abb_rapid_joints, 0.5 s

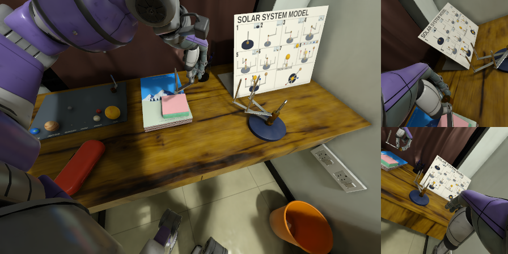R joints 129 111 -83 128 113 -50 -22, 400 -336 200, 21 15 -97, 79 56 26, 96, tips 15 -12 123, 21 106 124, 4 106 125, -13 107 122. L joints 117 63 -66 131 65 -89 63, 487 198 187, 0 0 -100, -100 2 0, 12, tips 15 -31 124, 24 -59 126, 5 -58 125, -10 -43 56. Torso joints 297. Base. Head 30 55. Camera 182 36 418, 50 29 -82, 50 -87 0
T_ROB_R: MoveAbsJ [128.8,110.6,-83.0,128.0,113.2,-50.2,-22.4], vmax, fine, tool0;
T_ROB_R: g_MoveTo 96.0;
T_ROB_R: Set_thumb [14.9,-12.0,123.1];
T_ROB_R: Set_index [21.1,105.6,124.2];
T_ROB_R: Set_middle [3.9,106.3,125.3];
T_ROB_R: Set_ring [-12.5,106.7,121.6];
T_ROB_L: MoveAbsJ [116.9,63.5,-66.3,131.0,64.9,-88.7,62.7], vmax, fine, tool0;
T_ROB_L: g_MoveTo 12.4;
T_ROB_L: Set_thumb [14.6,-31.2,123.8];
T_ROB_L: Set_index [23.9,-58.8,125.5];
T_ROB_L: Set_middle [5.2,-58.3,124.7];
T_ROB_L: Set_ring [-10.0,-42.7,55.6];
Set_torso [297.4];
Set_base [0.0,0.0,0.0];
Set_head [30.0,54.9];

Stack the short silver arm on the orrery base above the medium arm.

T_ROB_R: MoveAbsJ [128.7,110.6,-83.3,128.0,113.3,-49.9,-22.6], vmax, fine, tool0;
T_ROB_L: MoveAbsJ [119.9,39.2,-71.5,118.3,58.7,-93.1,68.9], vmax, fine, tool0;
T_ROB_L: g_MoveTo 0.0;
T_ROB_L: Set_thumb [17.8,-57.5,113.8];
T_ROB_L: Set_index [21.2,-44.1,119.8];
T_ROB_L: Set_middle [5.2,-46.8,118.8];
T_ROB_L: Set_ring [-9.9,-42.0,56.2];
Set_torso [299.0];
